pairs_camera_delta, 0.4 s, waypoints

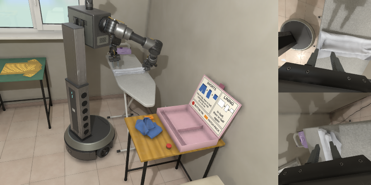R 55 -268 2142, -24 10 96, 18 98 -5, 33. L -240 -270 2068, 5 77 64, 95 -23 20, 40. Base. Camera 1049, 9 -84 -53

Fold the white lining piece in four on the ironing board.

R: position x=-7 y=-7 z=+13 rotation rx=-9.7 ry=+1.0 rz=-2.2 | L: position x=+4 y=-1 z=+12 rotation rx=-1.3 ry=+13.2 rz=+11.4 grip=-4 | base forward=+0 left=+0 turn_left=+0.0
